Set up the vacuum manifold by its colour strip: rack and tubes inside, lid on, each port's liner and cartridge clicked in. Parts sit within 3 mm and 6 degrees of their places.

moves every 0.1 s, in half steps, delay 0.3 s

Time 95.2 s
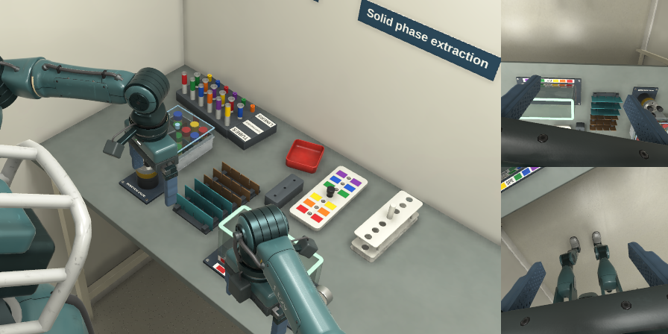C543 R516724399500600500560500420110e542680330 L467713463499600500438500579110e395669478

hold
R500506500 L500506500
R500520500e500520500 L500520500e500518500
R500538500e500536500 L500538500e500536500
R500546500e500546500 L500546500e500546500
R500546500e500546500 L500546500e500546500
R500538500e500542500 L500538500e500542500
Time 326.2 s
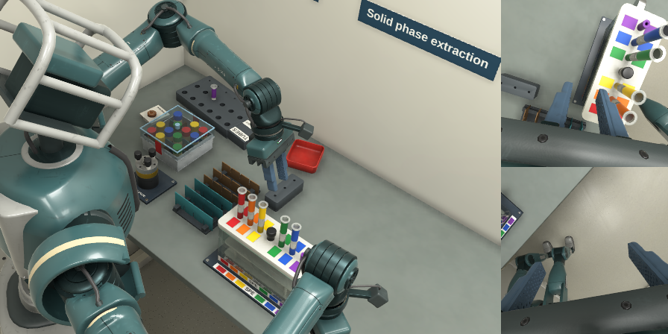C543 R541732389500600500532500405110e495701334 L529742502522597487447501415032e461682562

L470518607502488501500
L470518607500488500500
L470518604500488500500
L470518607502488501500
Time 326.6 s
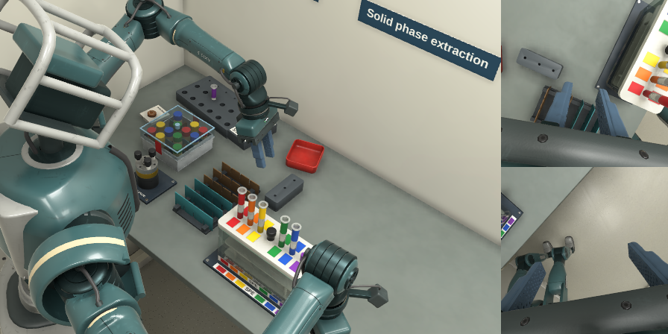C543 R541732389500600500532500405110e495701334 L523746521524596488453501412032e450685571

L472518605502488501500e434518524
L470518607500488500500e437518519
L472516605500488500500e442520515
L470518607502488501500e447520512
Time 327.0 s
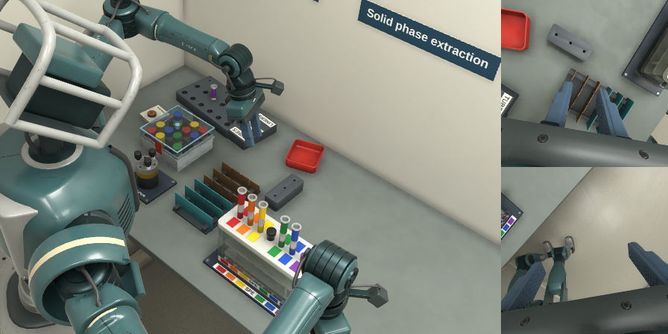C543 R541731389500600500532500405110e495701334 L516749543524596490461500408032e435691579

L470518607502488501500
L472518605500488500500
L472518605500488500500
L470518607500488500500
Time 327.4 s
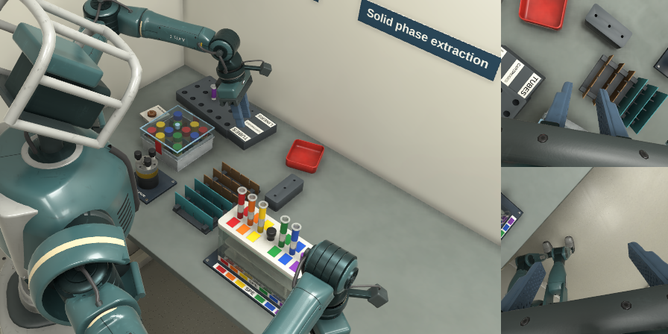C543 R541732389500600500532500405110e495701334 L509753565525597492469500405032e422695583

L470518604500488500500
L470518604500488500500
L472518605502488501500
L470518607502488501500e503500500
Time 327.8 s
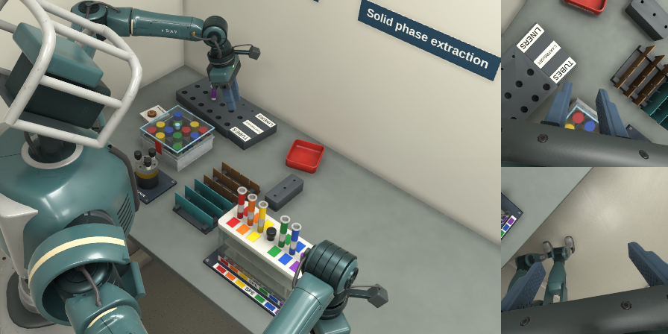C543 R541732389500600500532500405110e495701334 L502758590526597494479500402032e413700584

L472518605500488500500
L472516605501488498500
L472524601500488500500
L475538590500488500500
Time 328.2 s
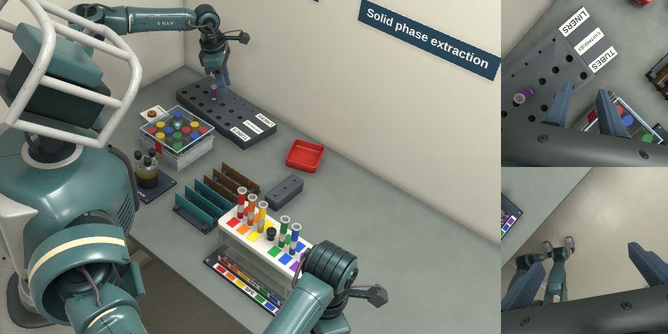C543 R541732389500600500532500405110e495701334 L496761610525597496486500401032e413701584

L480552572500490500500
L487552545
L495542521
L499524504
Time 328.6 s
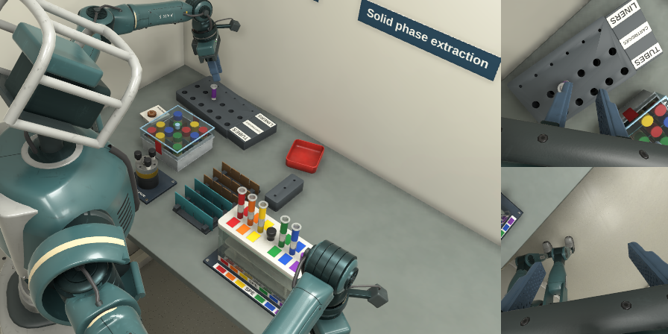C543 R541732389500600500532500405110e495701334 L490766630526597498494499400032e419703584

hold
hold
hold
L500514500
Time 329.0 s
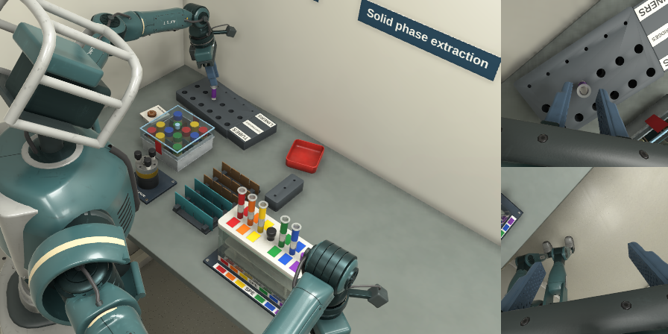C543 R541732389500600500532500405110e495701334 L488775637526597499497500400032e424707583

L500530500
L500538500
L500534500
L498520499
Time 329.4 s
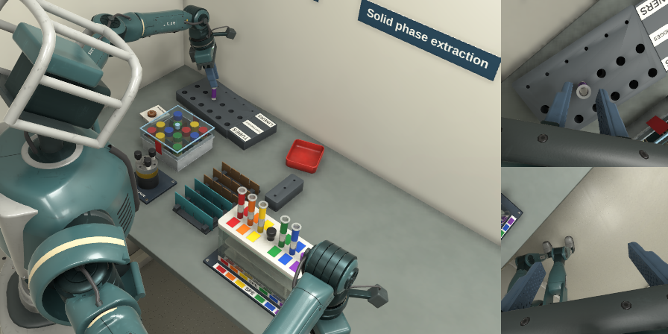C543 R541732388500600500532500405110e495701334 L488777637526597499497500400032e424707583

hold
L500500500
L500500500500498500468
hold
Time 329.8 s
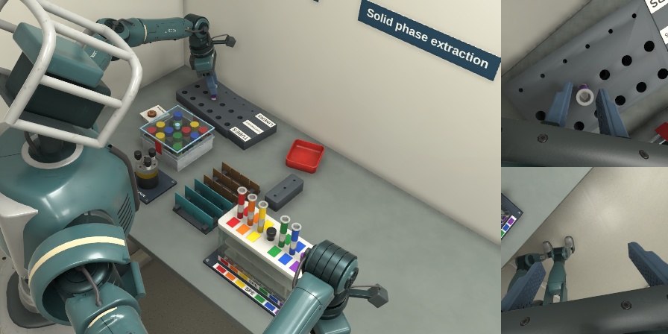C543 R541732389500600500532500405110e495701334 L488782636526597499497500400032e426710583

hold
hold
L500498500
L500484500
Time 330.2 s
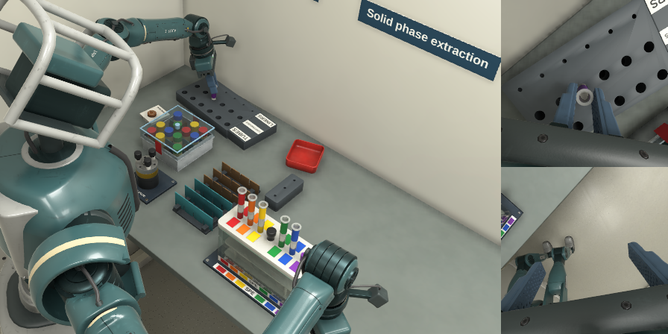C543 R541732389500600500532500405110e495701334 L488782636526597499498500400020e425710583

L499462502
L500430500
L502406497
L507396480e477454501
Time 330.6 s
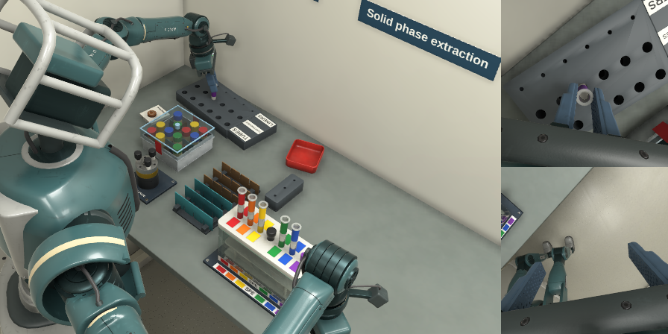C543 R541732389500600500532500405110e495701334 L488780636526597499498500400020e425709583

L513402460502502501500e470460501
L524426431502508501500e466476500
L532454410500514500500e473486500
L536476398500514500500
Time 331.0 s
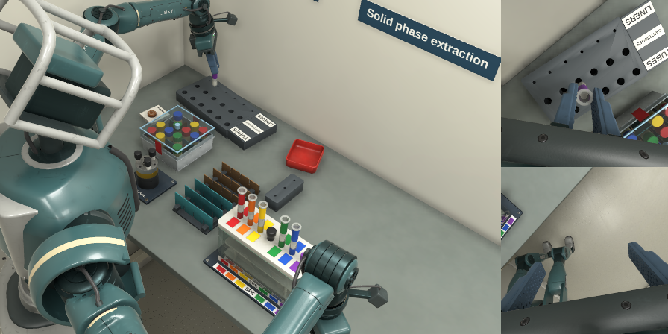C543 R541732389500600500532500405110e495701334 L489761634526597499498500400020e421702583

L538484392499514502500
L538488392497514500500
L538490392498512499500
L538490392498512499500
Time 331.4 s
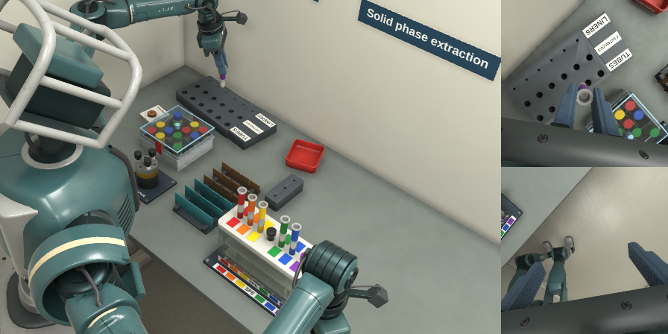C543 R541732389500600500532500405110e495701334 L496752615526597498489501401020e415698583

L538490392500512500500e524486497
L539490390500514500500e531478495
L540490393500512500500
L540488393497512500500
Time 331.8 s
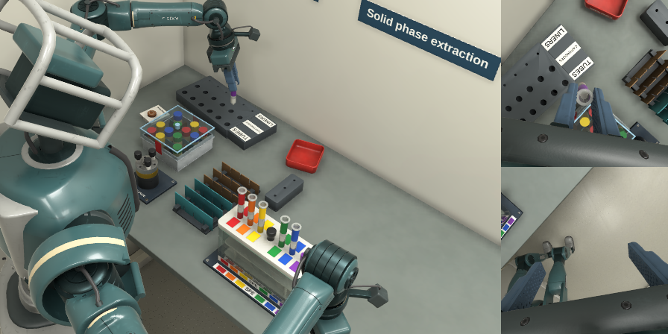C543 R541731389500600500532500405110e495701334 L504750592525597495480500402020e416697583

L538490392497512500500
L538490392498514499500
L538490392500514500500
L538488392500512500500e563474477
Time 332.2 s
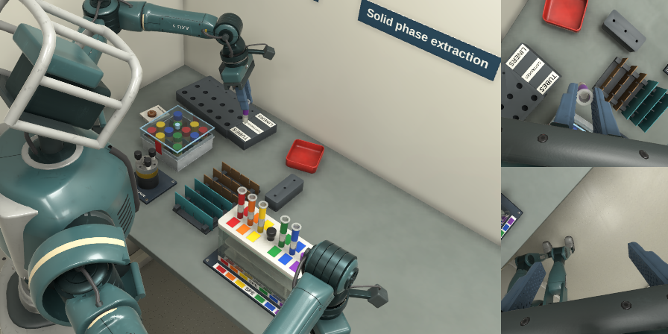C543 R541732389500600500532500405110e495702334 L514747567524597492470500404020e426692581

L538488392500512500500e564472472
L537490394498512499500e568476467
L538490392498512499500
L538490392498512499500
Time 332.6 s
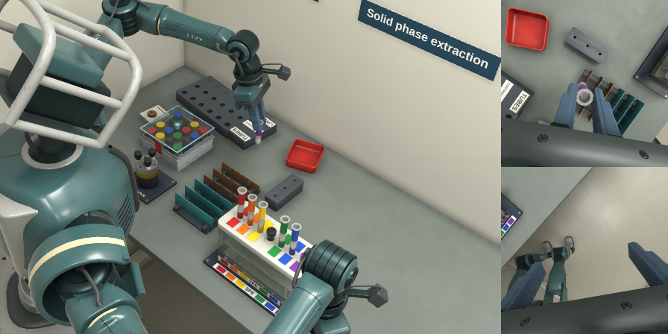C543 R541731389500600500532500405110e495701334 L521745547524597491463500407020e436689578

L537490394500512500500
L537490394500514500500
L538488392500514500500
L538488395498512499500e565486433
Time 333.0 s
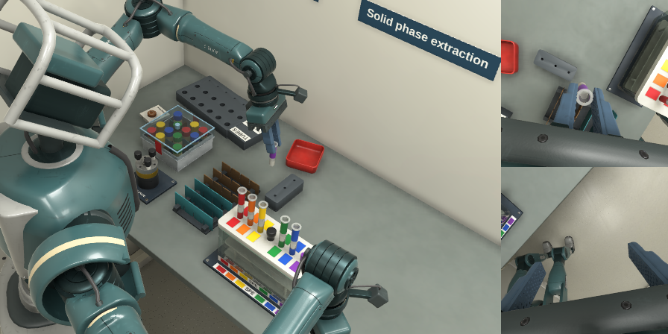C543 R541732389500600500532500405110e495701334 L530743525523597488455500411020e451685571

L538490392498512499500e562486427
L537490394500512500500
L538488392500512500500
L538490395498512499500
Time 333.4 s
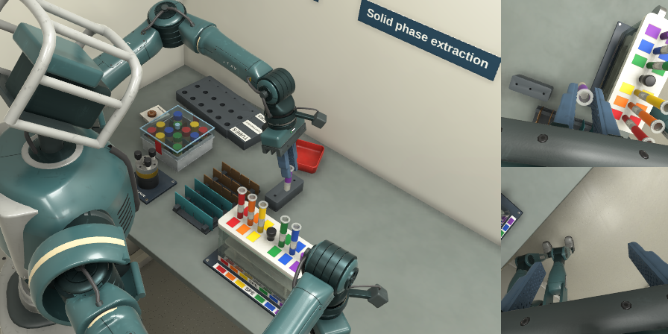C543 R541732389500600500532500405110e495701334 L539741500522597486446500416020e469681554

L533492396498512499500
L518498395500510500500
L501504402500508500500
L487510425
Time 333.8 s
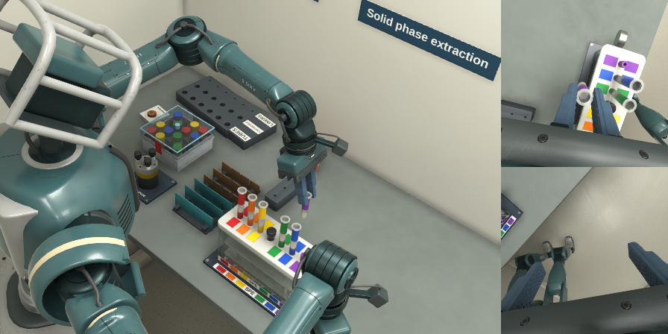C543 R541732389500600500532500405110e495701334 L546739480520597484439500421020e478682541

L481510457498502499500
L486506482
hold
L500500500
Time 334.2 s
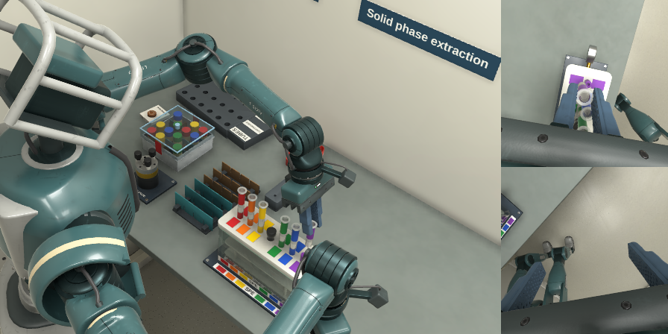C543 R541732388500600500532500405110e495701334 L546740461519597484435500424020e485683525

hold
L500502500
L501508498
L501516498503500500500
L501522498
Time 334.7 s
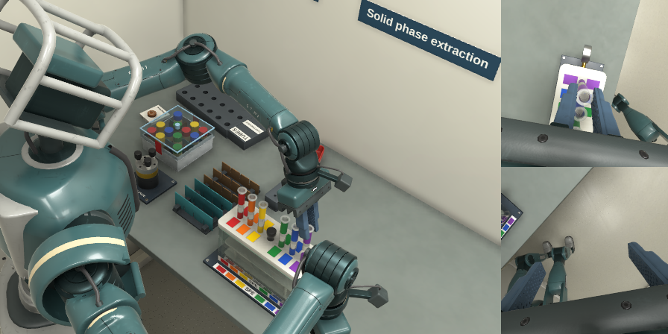C543 R541732389500600500532500405110e495701334 L545740460520597483435500424020e485683525

L500526500
L500528500
L500532500
L500532500
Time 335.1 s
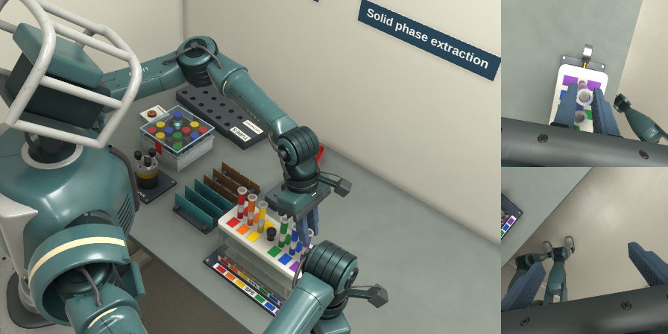C543 R541731389500600500532500405110e495701334 L546743460520597484435501424020e485684525

hold
hold
L499514502
L499504502
L500502500
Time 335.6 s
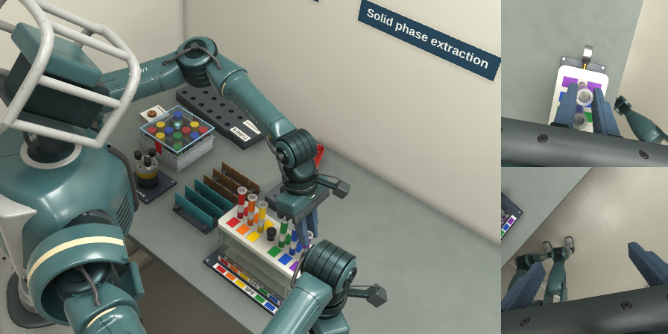C543 R541731389500600500532500405110e495701334 L546744460521596484435501424020e486684525

L500500500500500503512
hold
R500500500 L500500500
hold
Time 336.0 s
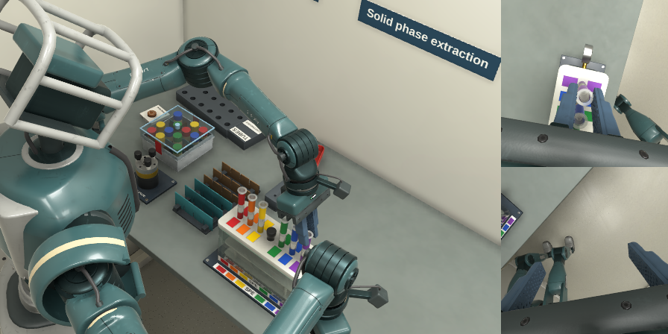C543 R541732388500600500532500405110e495701334 L546744460520597484435501424025e486685525

L500498500
L500486500
L498472506500500500540
L485460524503500502540
L471456548505500506540
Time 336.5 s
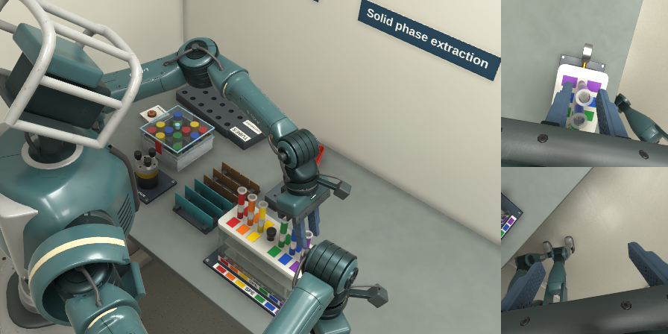C543 R541731389500600500532500405110e495701334 L545744460519597484435500424032e486684525

L460462567509500509540e471466548
L453470580509500509540e465468559
L448476586509500511500e463476562
L447478588509500511500e461482561
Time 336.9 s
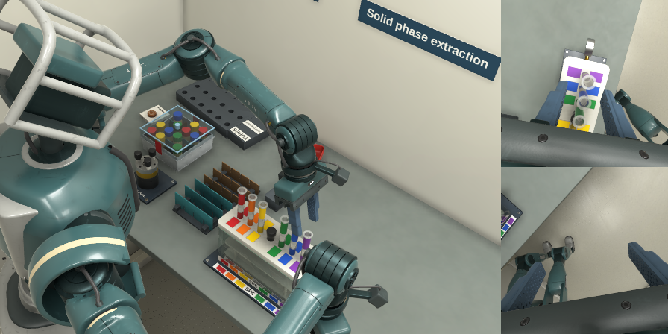C543 R541732388500600500532500405110e495701334 L542737465517597486435500424049e483680528

L447478588511500513500e459484557
L448476586511500513500e457484553
L449478582509500511500
L455480573507500510500
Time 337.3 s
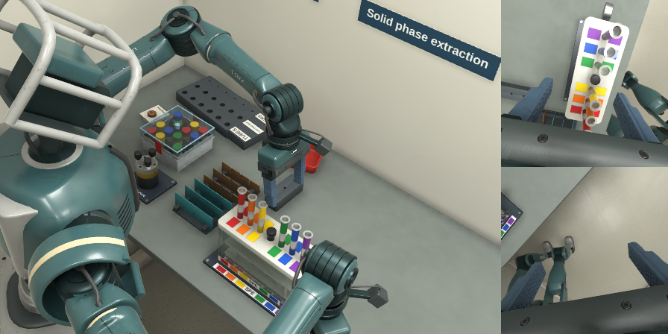C543 R541732389500600500532500405110e495701334 L532731482510599492435500424085e475675541

L465486559507500507500
L478490538505500506500
L490496517
L498498503502500501500
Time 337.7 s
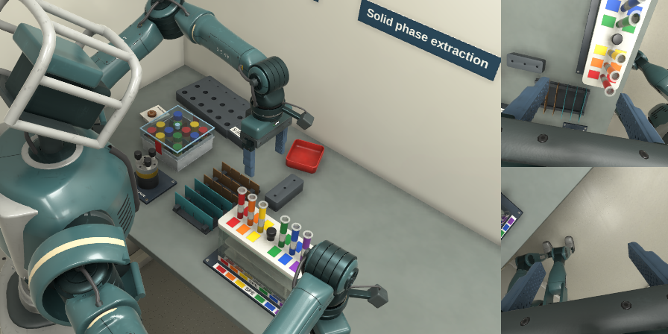C543 R541732389500600500532500405110e495701334 L521726499503600497435500424089e466672552

L500500500
hold
hold
hold
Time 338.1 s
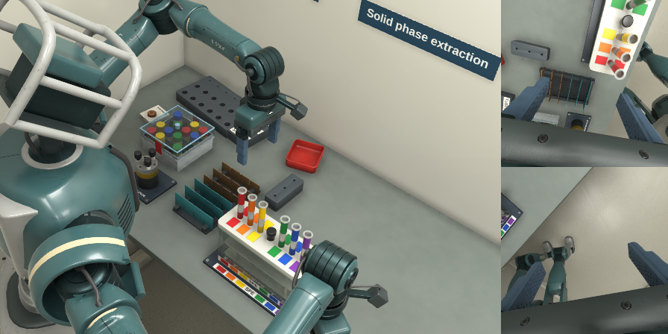C543 R541732388500600500532500405110e495701334 L518725504500600500435500424089e463672555

hold
hold
hold
hold
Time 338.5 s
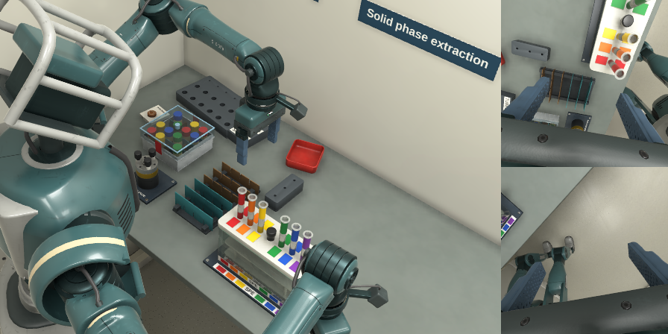C543 R541732389500600500532500405110e495701334 L518725504500600500435500424089e463672555

hold
hold
hold
hold
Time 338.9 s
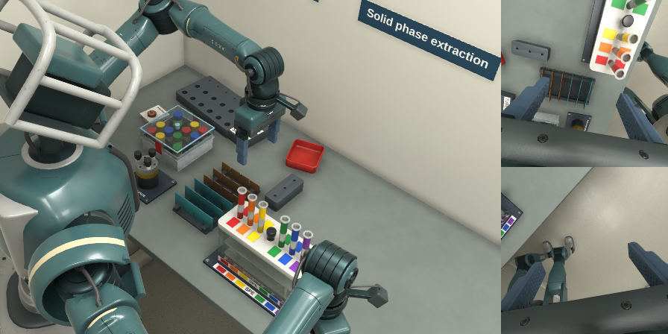C543 R541732389500600500532500405110e495701334 L518725504500600500435500424089e463672555

done
